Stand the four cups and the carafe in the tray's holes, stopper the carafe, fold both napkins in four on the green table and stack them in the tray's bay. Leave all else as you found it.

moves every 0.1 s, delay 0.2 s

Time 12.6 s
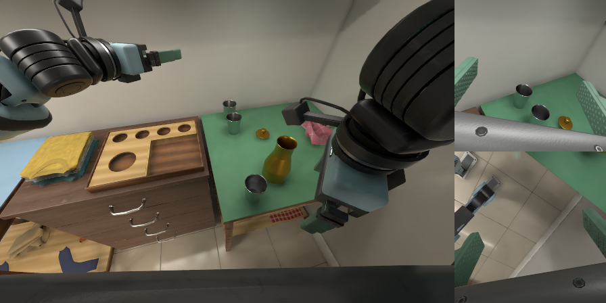C549 R535566283504600507549492587110e609522285 L450538364540525588591481464110e367545272

L465551482469477488500
L463546479473477492500
L464540476476478495500
L466536473477479496500
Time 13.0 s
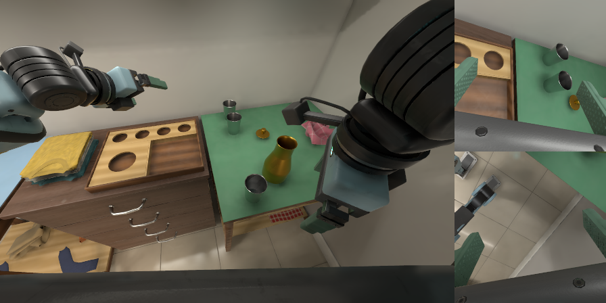C549 R535566283504600507549492587110e609522285 L434561356519560578589457512110e364547268

L469532471479480497500
L471527470481481498500
L474524470482482499500
L477520471484483500500
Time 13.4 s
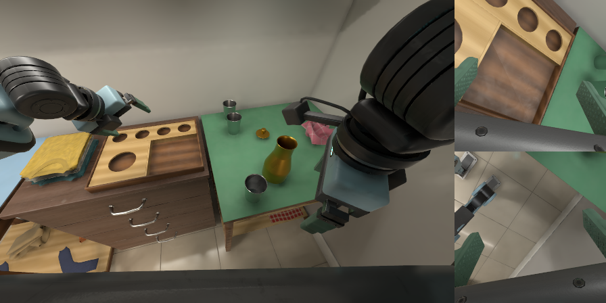C549 R535566283504600507549492587110e609522285 L420575343501581558577462551110e361548264

L480517473485485501500
L482513474487487502500
L483510476489488502500e498504496
L486508479490490502500
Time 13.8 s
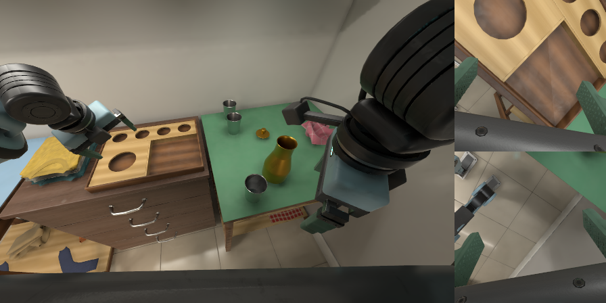C549 R535566283504600507549492587110e609522285 L411583331489592537563477574110e360548261

L489506482492492501500
L491505485494493501500
L493504487495494502500
L495502491496496501500
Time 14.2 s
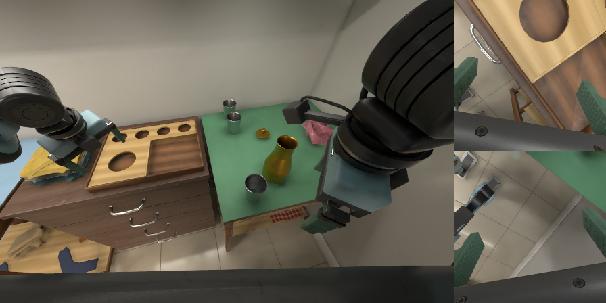C549 R535565283504600507549492587110e609522285 L406586323483596524552488584110e359549259

L497501495497498500500
hold
hold
hold
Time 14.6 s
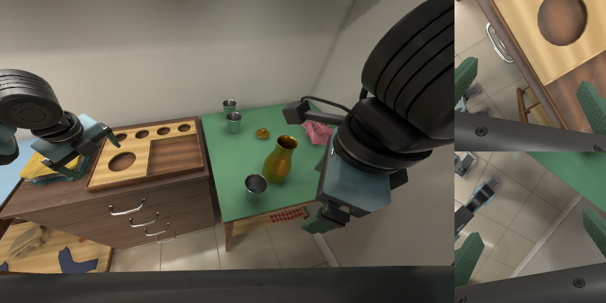C549 R535565283504600507549492587110e609522285 L404586320482596519549492587110e358549258

B501499495
B505497485
B509495471
L501500502500500501500 B513492457
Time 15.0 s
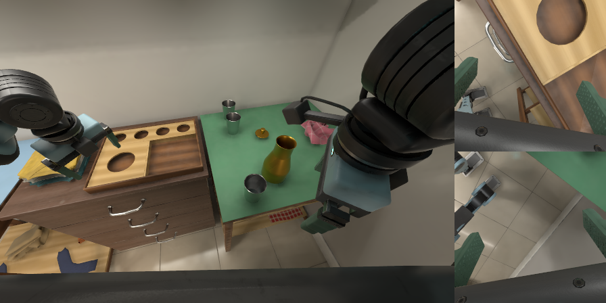C549 R535565283504600507549492587110e609522285 L404586320482596519549492587110e359549259

B516489446
B518487437
L501500500 B520486431
B521486428
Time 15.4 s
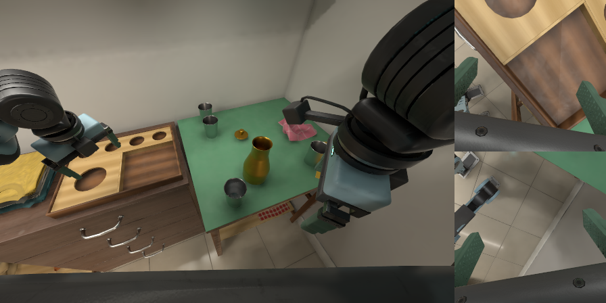C549 R535565283504600507549492587110e609522285 L404586320481596519549492587110e359549259

B521486428
B520486430
B518487435
B516488443
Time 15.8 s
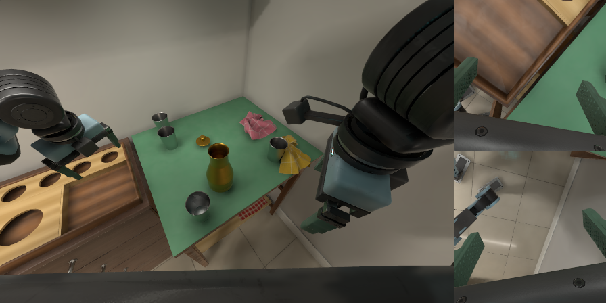C549 R535565283504600507549492587110e609522284 L404586320481596519549493587110e359549258

B514491453
B510494465
B506496479
hold
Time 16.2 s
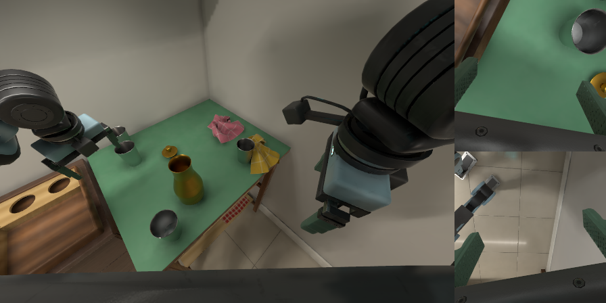C549 R535565283504600507549492587110e608522284 L404586320481596519549493587110e358549258

hold
hold
hold
hold
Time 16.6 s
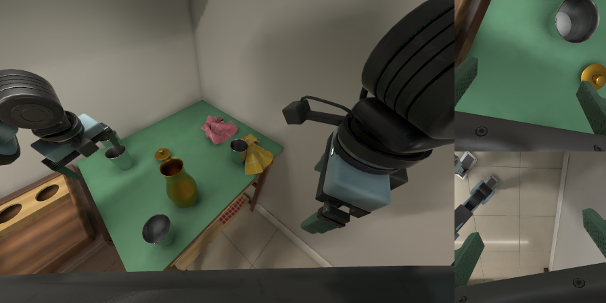C549 R535565283504600507549492587110e609522285 L404586320481596519549492587110e359549259

hold
hold
R499501502 L498501502
R495507515500497500500 L492503514
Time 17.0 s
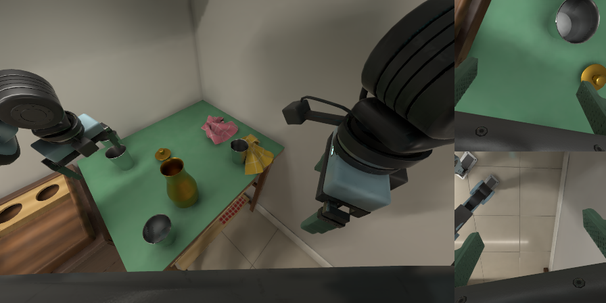C549 R535565283504600507549492587110e609522285 L404586320481596519549492587110e359549259

R489513530500493500496 L485507527500500500494
R485519542500491500500 L478510539
R483522548500490500500 L474511545500500500496
R482523551500489500497e483515514 L472511547
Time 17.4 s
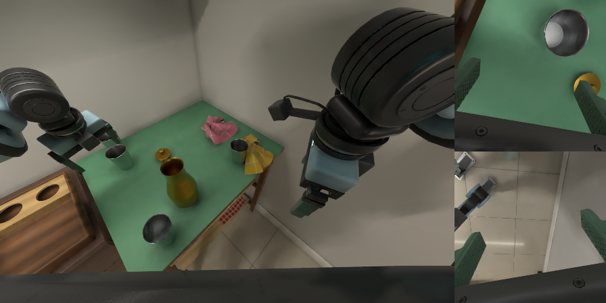C549 R531570295503600507541492591106e605527289 L398589331481596519549492587104e360550262

R482522551501489500495 L472511548501501500496
R482522551501489501500 L473511547
R482523551501488501500 L475510544e518500523
R481523552501488500500 L480508536e516498519
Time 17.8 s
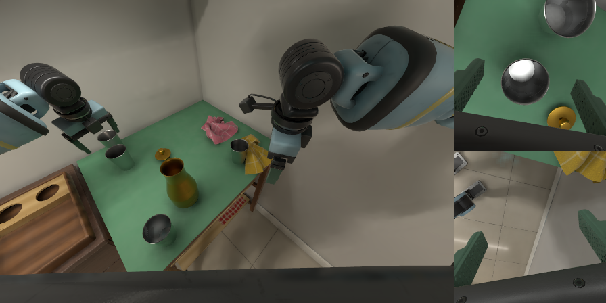C549 R523580317502600507526493596101e596534296 L386594352482596519549492587096e367552271

R481522551501489500495 L485505525
R481522550501489501500 L492503513
R483520548501490501500e469509510
R487517539501492500500e471506508
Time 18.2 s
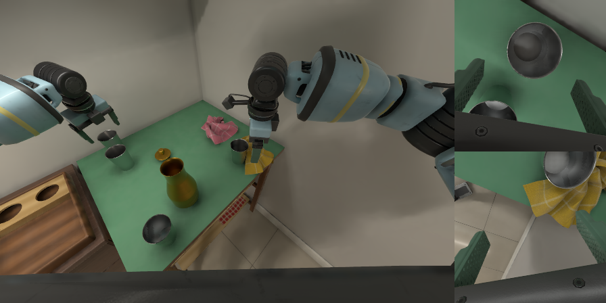C549 R515590339501600507509493599096e584540301 L380597363482596519550492587096e372552277

R490512528501494500500e478505505
R494506514
hold
R500499501
